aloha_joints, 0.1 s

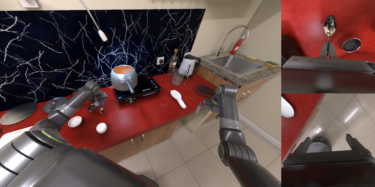R joints 48 11 68 13 -115 8, 641 -234 884, 0 0 -100, 0 -100 0, 110. L joints 8 53 102 47 -99 48, 453 498 855, 13 12 -98, -61 79 2, 6. Torso joints 700. Camera 132 34 1417, 67 28 -68, 39 -92 0
[0.145, 0.931, 1.785, 0.815, -1.728, 0.842, 0.05, 0.844, 0.195, 1.180, 0.234, -2.002, 0.141, 1.00, 0.700]

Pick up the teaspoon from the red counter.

[0.194, 0.916, 1.753, 0.797, -1.758, 0.552, 0.00, 0.845, 0.195, 1.178, 0.234, -2.001, 0.141, 1.00, 0.700]
